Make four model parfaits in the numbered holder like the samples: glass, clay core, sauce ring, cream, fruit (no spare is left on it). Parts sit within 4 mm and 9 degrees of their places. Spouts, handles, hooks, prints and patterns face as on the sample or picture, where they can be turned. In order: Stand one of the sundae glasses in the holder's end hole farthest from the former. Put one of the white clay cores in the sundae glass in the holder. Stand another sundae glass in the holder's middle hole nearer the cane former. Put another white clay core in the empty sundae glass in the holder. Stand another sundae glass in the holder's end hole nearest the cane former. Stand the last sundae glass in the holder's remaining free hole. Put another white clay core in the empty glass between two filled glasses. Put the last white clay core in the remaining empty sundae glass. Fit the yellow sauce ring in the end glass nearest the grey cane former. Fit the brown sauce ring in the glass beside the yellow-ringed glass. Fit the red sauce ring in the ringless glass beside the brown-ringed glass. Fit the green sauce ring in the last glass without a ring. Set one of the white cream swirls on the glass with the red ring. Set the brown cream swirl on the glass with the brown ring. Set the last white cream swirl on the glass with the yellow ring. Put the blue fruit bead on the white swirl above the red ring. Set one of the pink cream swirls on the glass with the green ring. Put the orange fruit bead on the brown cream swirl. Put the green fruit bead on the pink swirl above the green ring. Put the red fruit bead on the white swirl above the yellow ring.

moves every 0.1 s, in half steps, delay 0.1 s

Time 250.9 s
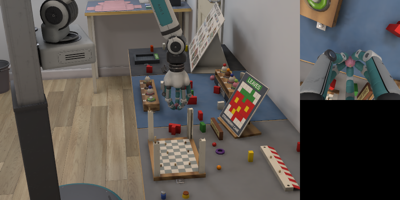C525 R518676623501600500587499451022t500481646i518494647m511515647r489516647l483494647e472525628

R424462563500524500500
R418472567500526502500
R422474564502524502500
R435478551502518500500
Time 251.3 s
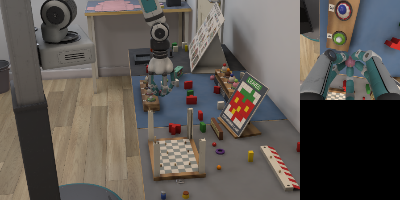C525 R503671636500600500578500437022t500481646i518494647m511515647r489516647l483494647e461515636

R452484535500512500500
R475492518500506502500
hold
Ri496502498l504501498
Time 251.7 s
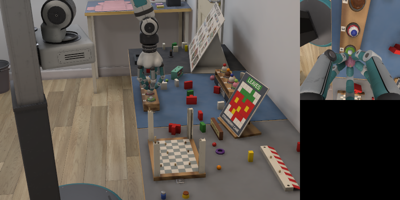C525 R497669641500600500574500433022t500481646i518494647m511515647r489516647l483494647e456513639

R500498498
R498500498t500504498i493502496m496495497r503495497l506502497
R498518498t500510495i485505492m491488492r508488493l514505492
R498536498t500516490i477507485m486481485r513481486l523508485
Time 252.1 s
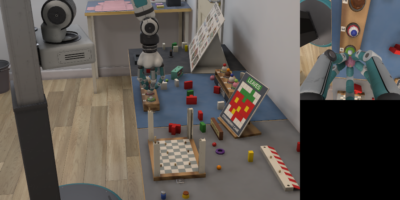C525 R497670641500600500574500433021t500482646i518495646m511515646r489515646l483494647e458514639

R500542498t500518489i475508483m485478483r515479483l526509482
R500536498
R500526498r515479484
R498518498t500517490
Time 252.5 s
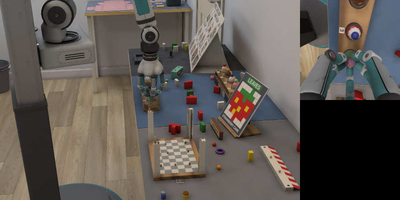C525 R497678641500600500574500433019t500483645i517495646m510514646r489514646l484494646e466519639

R498512498l525510483
R498512500
R498516500
R500520498
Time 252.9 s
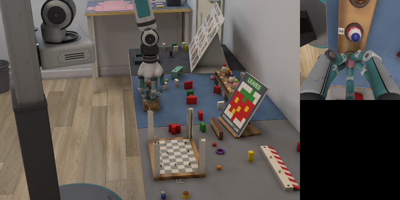C525 R497680641500600500574500433019t500483645i517495646m510515646r490515646l484495646e467520639

R500524498
R500526498
hold
hold
R500512498t500512493i480506488m488483488r512483488l520506488
